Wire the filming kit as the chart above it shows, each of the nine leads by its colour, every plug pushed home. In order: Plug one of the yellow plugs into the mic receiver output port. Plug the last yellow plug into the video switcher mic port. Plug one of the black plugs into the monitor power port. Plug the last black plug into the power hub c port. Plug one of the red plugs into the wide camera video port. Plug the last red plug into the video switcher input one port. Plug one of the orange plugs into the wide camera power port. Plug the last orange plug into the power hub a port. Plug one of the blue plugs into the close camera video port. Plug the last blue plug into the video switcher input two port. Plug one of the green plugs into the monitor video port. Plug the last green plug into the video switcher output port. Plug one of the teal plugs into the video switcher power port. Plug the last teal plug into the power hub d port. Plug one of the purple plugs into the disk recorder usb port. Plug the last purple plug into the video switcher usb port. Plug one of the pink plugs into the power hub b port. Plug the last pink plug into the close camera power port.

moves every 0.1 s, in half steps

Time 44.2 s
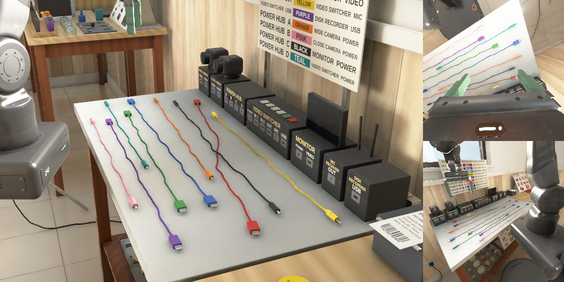C524 R443571607500600500502500600110e392468544

R499498498
R499504498
R501518497e500518500
R501536497e500536500
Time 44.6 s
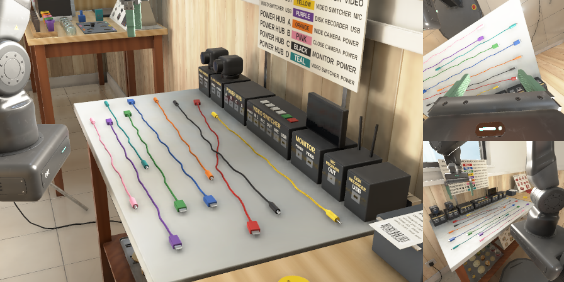C524 R443575607500600500502500600110e393469544

R498546496e500544500
R499544498e500542500
R499538498e499540498
R501524497e497534495
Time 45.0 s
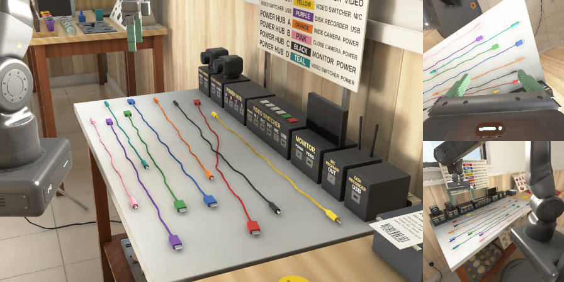C524 R443584607500600500502500600110e393479544

hold
hold
hold
hold
hold
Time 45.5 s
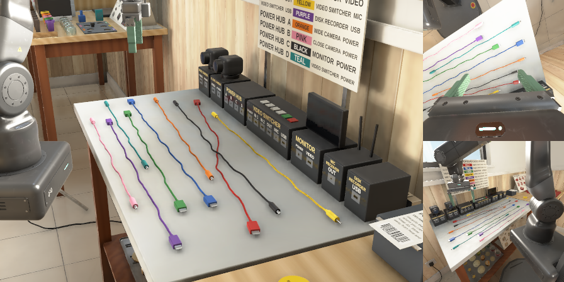C524 R443584607500600500502500600110e392481544

R507502485502502499460
R521506468501504497460
R537512443500508496460
R550518425499510494500
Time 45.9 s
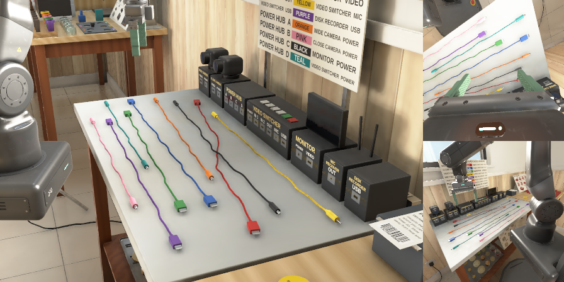C524 R448586601502600500505500600098e393480541

R558518414500512491460
R561518412500512491460
R563518411498512492460
R563516411497512490472
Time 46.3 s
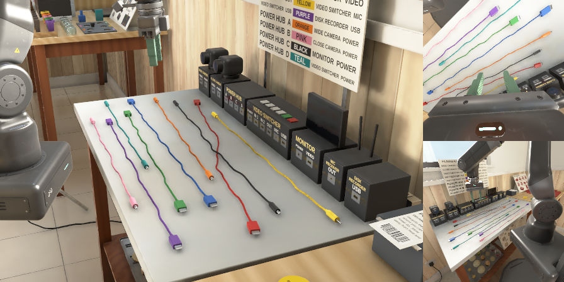C524 R461590582507600499514500599034e396480536

R560516410497512490500
R560516410497510490500
R563518411497510490500
R563518411497512490500
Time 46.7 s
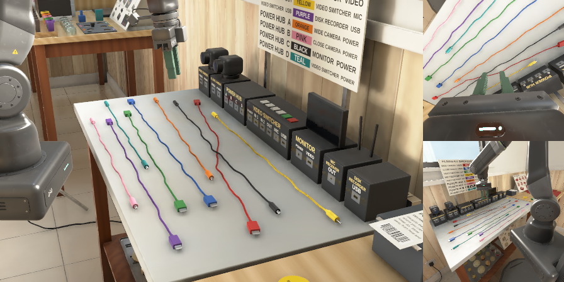C524 R475594563514599497522500597027e400480533

R560516410498512492500
R560516410498510492500
R561516412497510490500
R561516412495512491500
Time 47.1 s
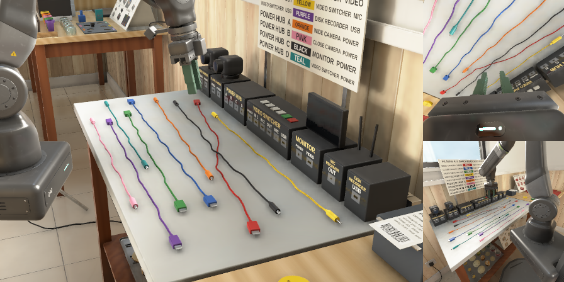C524 R489598543519598495530499595027e408482530

R563518411495512491500
R563518411495512491500
R561516412495512491500
R561516412495510491500
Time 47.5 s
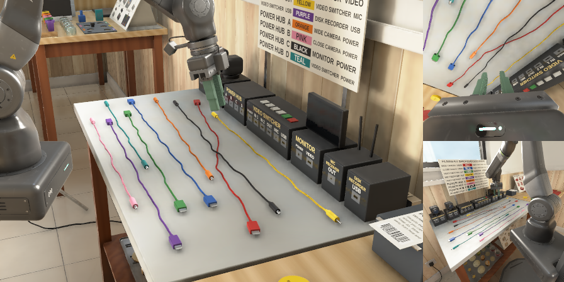C524 R502602524524597490539500592027e419485527

R561516412495510491500
R561516412495512491500
R561516412495512491500
R563516411495510491500
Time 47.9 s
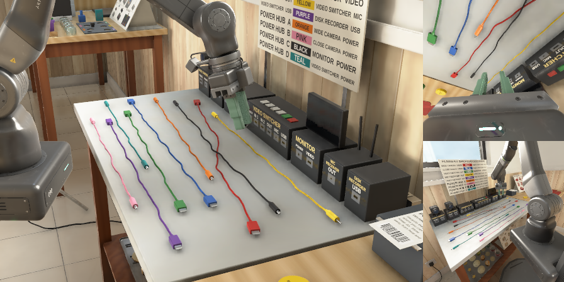C524 R516606504528595485547500588027e430490521

R561516412495510491500
R562516414495512491500
R562516414495512491500
R561516412495512491500
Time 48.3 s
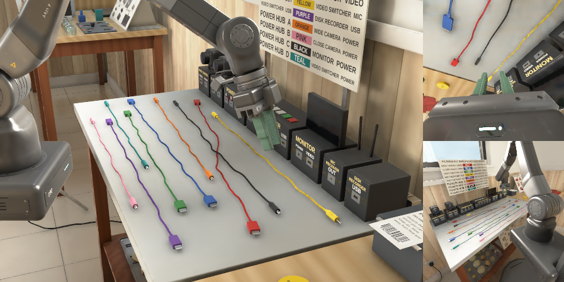C524 R530610485532593480554500584027e442497514

R559516413493512492500
R561518416493512492500
R558524427494512494500
R555534443495512496500
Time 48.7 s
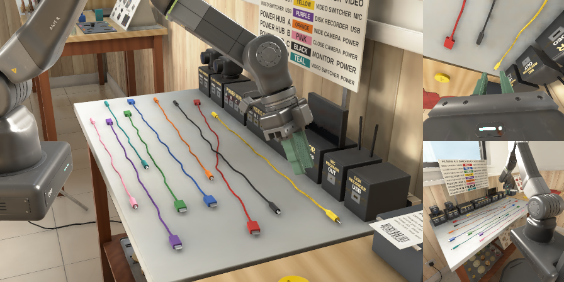C524 R543614467534590473561500579027e453507506

R545546471497514495500
R536552494498514496500
R526544506499512498500
R518534508499508498500
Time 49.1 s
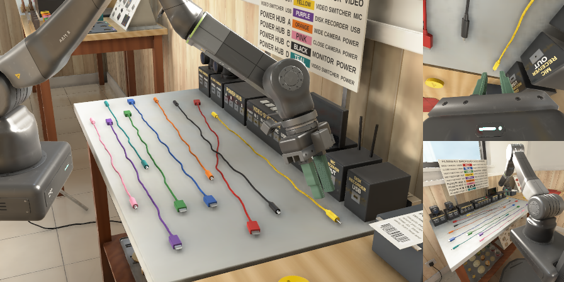C524 R552625463532589469569500572027e463518505

R507518505
R502504504500502500500
hold
hold
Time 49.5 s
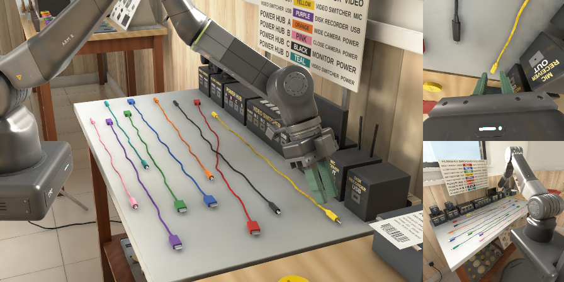C524 R553627464532589468571500571027e464520505

hold
hold
R496496502
hold
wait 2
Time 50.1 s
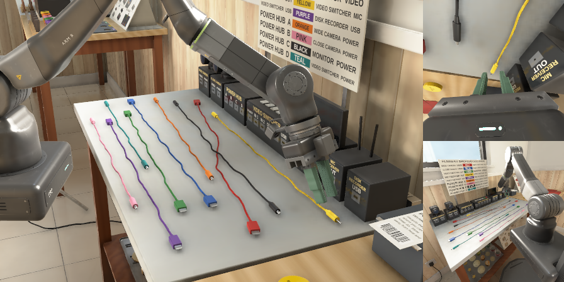C524 R553627464532589468571500571027e464520506

R503506496
R509516491500502500500
R512526489500504500500
R511530492
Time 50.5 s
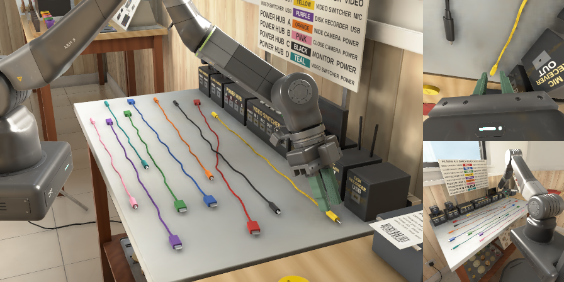C524 R555632462531589468572500570027e467523505

R506526494499502498500
R501518497
R497508499
hold
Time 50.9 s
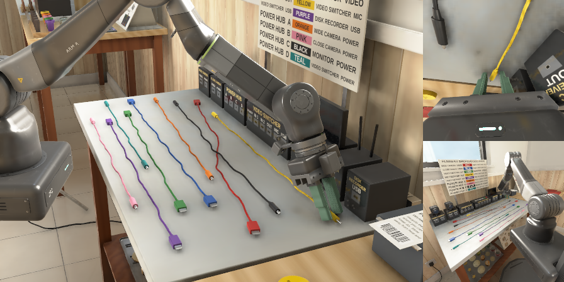C524 R556635462531589467572500569027e469527504

R498498501
hold
R498498501500500500473
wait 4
R498500501
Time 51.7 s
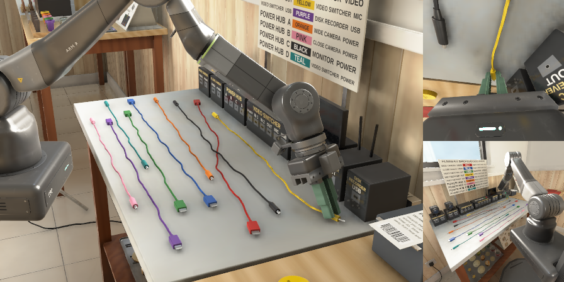C524 R556635462531589467572500569011e469527504

R497498499
R492488498500498500500
R484474495500494500500
R471450493500488500500
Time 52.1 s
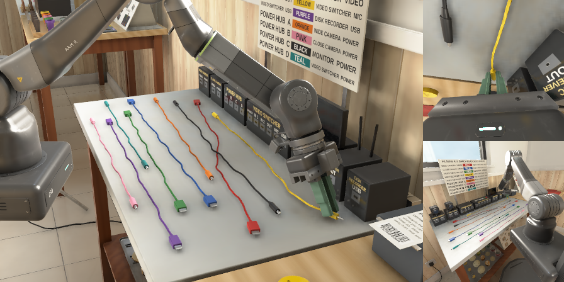C524 R554633461532589468571500571010e467524504

R462436493500480500500
R467446502500472500500
R477468512500468500500
R485484519500466500500
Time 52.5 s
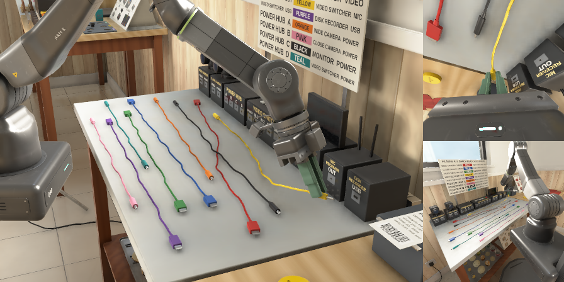C524 R548622461538589475555500583010e458513503

R489490522500466500500
R493492524500466500500
R493494524500466500500
R493496524500464500500
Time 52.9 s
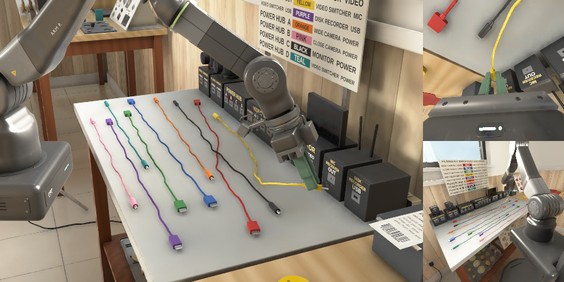C524 R546621466543589485532500595010e455510503

R491496525501464502500
R492496527501466502500
R494496526500466500500
R494496526500464500500
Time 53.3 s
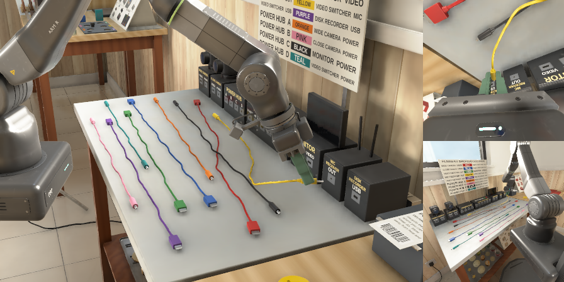C524 R545620472545589497506500600010e453508502

R494498526500464500500
R496502525500464500500
R500506525500466500500
R509516525500468500500
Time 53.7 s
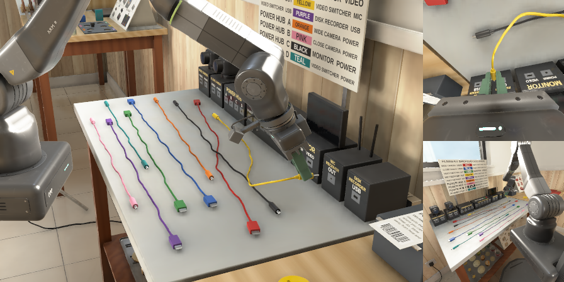C524 R545621478544589509479500598010e453508501

R517524523500472500500
R520524516502482499500
R519520510502490499500
R510510506500494500500
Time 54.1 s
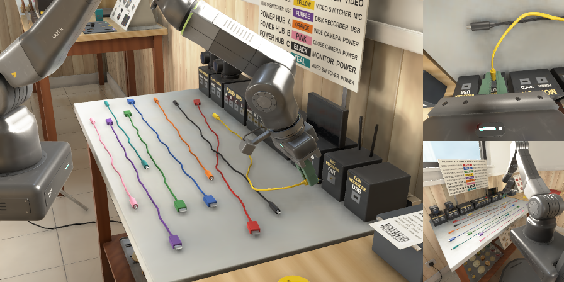C524 R549627481542589517464500593010e458514500

hold
hold
hold
R506498503
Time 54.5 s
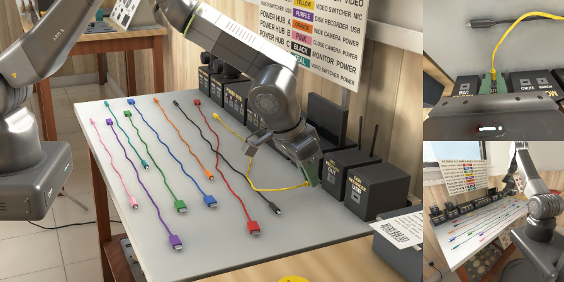C524 R549627482542589517463500593010e459514500

R515496506
R517496507501500497500
R515498507
R515498507
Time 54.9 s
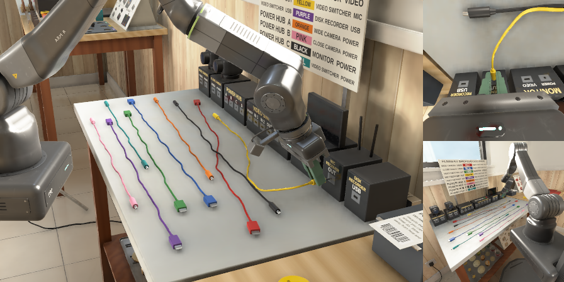C524 R553627483543589517463500593010e460516500

R515498507
R515496507
R521498509
R521498509
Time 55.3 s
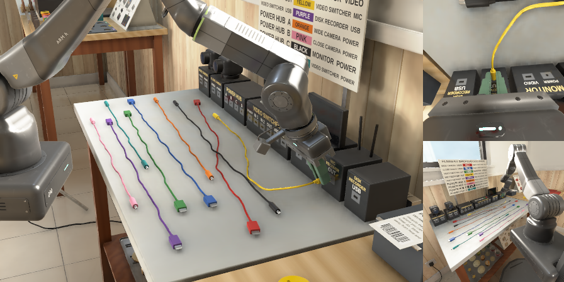C524 R555627484542589517463499593010e462518501

R521498509
R515498506
hold
R506496503
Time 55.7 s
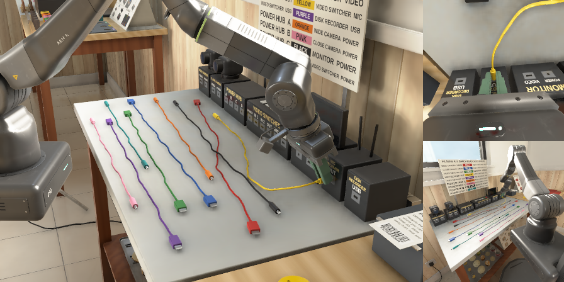C524 R556627484541590517463499593010e463519501

R500496500
hold
hold
R499496503501500497517
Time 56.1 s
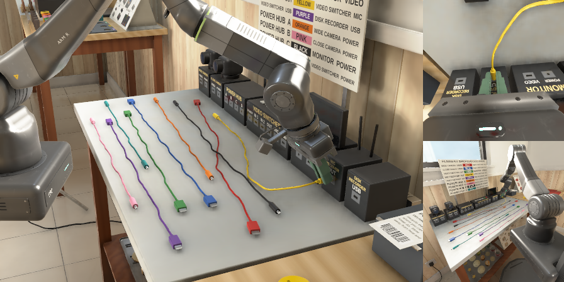C524 R556627484542589517463500593010e462518501

hold
hold
hold
R498498501500500500500
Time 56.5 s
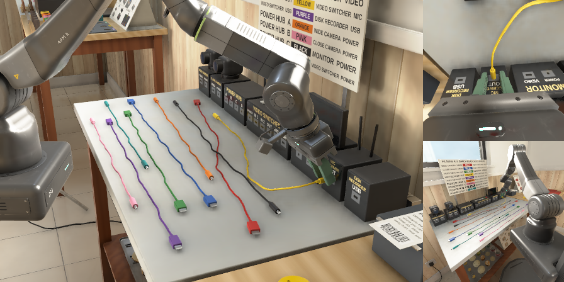C524 R557626484543589517463500593027e462518501

hold
R497498499
R492484498
R484470500
R469458515498494501500
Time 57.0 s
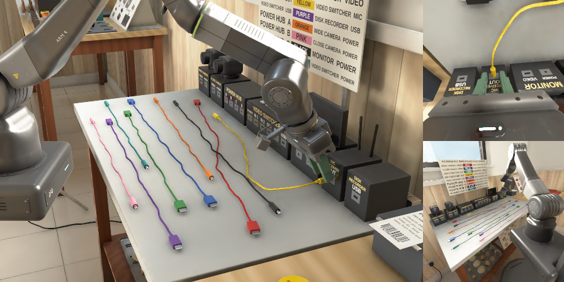C524 R555623484543589517463500593027e460515501

R459456534498490501500
R453472564501484502500
R452490588501478502500
R451498598500476500500
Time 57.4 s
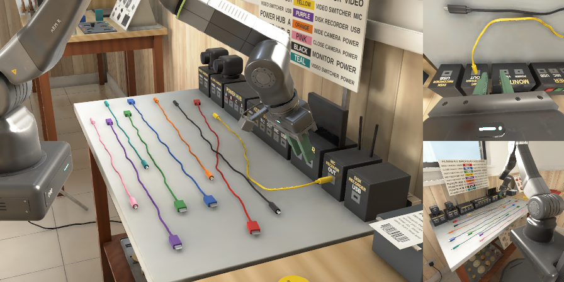C524 R545618497540589522452500588027e453507507

R449500599500476500500
R449500599500476500500
R452498599500476500500
R451498598500476500500
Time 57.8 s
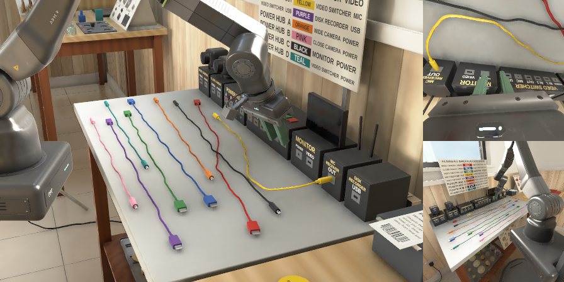C524 R535618519536589528437500578027e447501516

R451500598501476502500
R451500598501476502500
R451498598500476500500
R448498597500476500500
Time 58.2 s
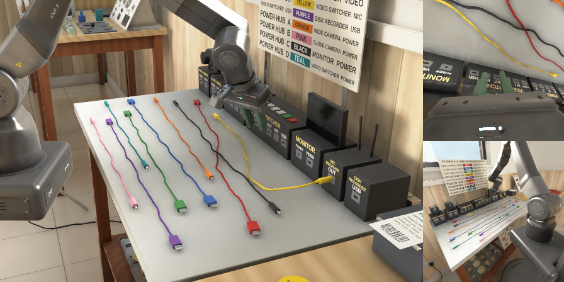C524 R524618540529589534424500565027e442498525

R451500598502476499500
R451500598503476501500
R450500596501476502500
R450498596500476500500
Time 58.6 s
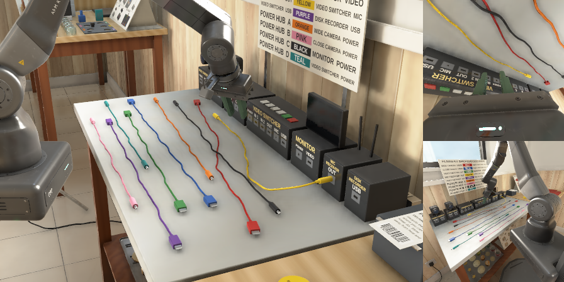C524 R513618562522589539413500550027e437496534

R448498597500476500500
R448498597500476500500
R450500596502476499500
R453500594503474501500
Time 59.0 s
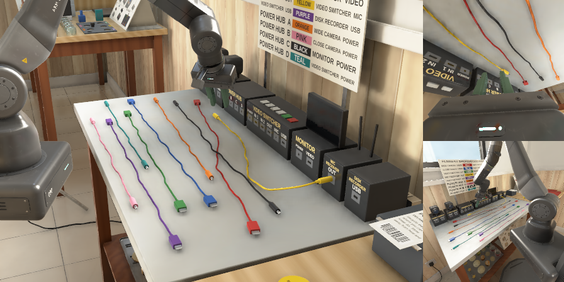C524 R502618584515589542406500533027e433495544

R459500588501474502500
R480506572500470500500
R503512551502468499500
R513512527503476501500
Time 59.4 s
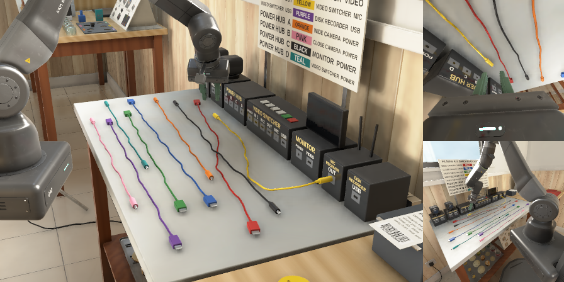C524 R497620600505589545401500511027e434499551

R513506511500484500500
R507502501500492500500
R501500497
R499498498502500499500
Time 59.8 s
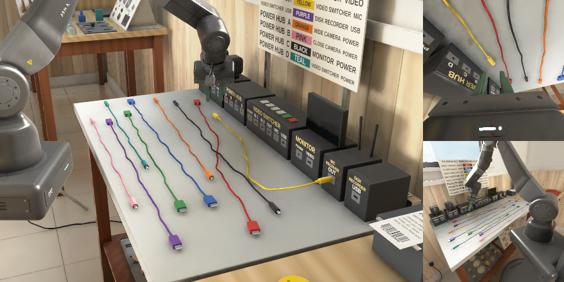C524 R499622601501589545400500504027e437502553

hold
hold
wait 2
R498496496
hold
